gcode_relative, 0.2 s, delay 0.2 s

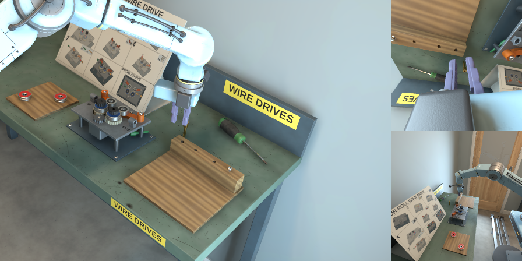R 694 -130 121, -1 0 -100, -43 90 0, 17. Base. Camera -2 -619 707, 68 44 -59, 62 -77 14

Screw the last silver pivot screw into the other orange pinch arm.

G91 G1 X5.8 Y-34.6 Z-3.7 A0.2 B0.0 C16.9 S16.6
